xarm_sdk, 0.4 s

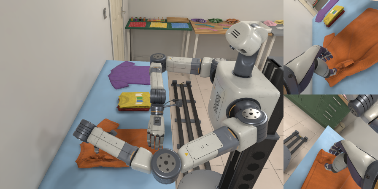R 385 106 93, 0 0 -100, 0 100 0, 43, tips 15 18 124, 21 76 125, 4 76 125, -13 76 122, -28 78 109. L 668 144 86, 4 0 -100, -6 100 0, 39, tips 15 -20 124, 21 -74 126, 4 -74 125, -13 -75 122, -28 -76 109. Base. Camera 426 797 816, 5 -83 -55, -100 -6 1
right.set_servo_cartesian([384.8, 106.4, 93.1, 179.9, 0.0, 179.9])
right.set_gripper_position(381)
right.move_thumb(14.8, 17.7, 124.4)
right.move_index(20.9, 75.8, 125.3)
right.move_middle(4.0, 75.7, 124.8)
right.move_ring(-12.6, 76.5, 121.6)
right.move_little(-27.9, 78.4, 109.2)
left.set_servo_cartesian([667.7, 144.1, 86.0, 179.9, 2.1, -176.8])
left.set_gripper_position(350)
left.move_thumb(14.8, -19.5, 124.3)
left.move_index(21.1, -74.2, 125.5)
left.move_middle(4.3, -73.9, 125.5)
left.move_ring(-12.6, -74.6, 121.9)
left.move_little(-27.9, -76.4, 109.2)
base.move(0.0, 0.0, 0.0)

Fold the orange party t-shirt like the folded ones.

right.set_servo_cartesian([384.7, 106.2, 92.9, 179.9, 0.0, 179.9])
right.set_gripper_position(385)
right.move_thumb(14.9, 17.6, 124.4)
right.move_index(20.9, 76.0, 125.3)
right.move_middle(4.1, 76.2, 125.2)
right.move_ring(-12.6, 76.6, 121.6)
right.move_little(-27.8, 78.6, 109.2)
left.set_servo_cartesian([661.7, 150.7, 80.5, 184.4, 2.1, -176.7])
left.set_gripper_position(311)
left.move_thumb(15.3, -23.7, 123.8)
left.move_index(21.1, -72.7, 125.5)
left.move_middle(4.3, -72.4, 125.5)
left.move_ring(-12.6, -70.6, 121.9)
left.move_little(-28.0, -72.4, 109.2)
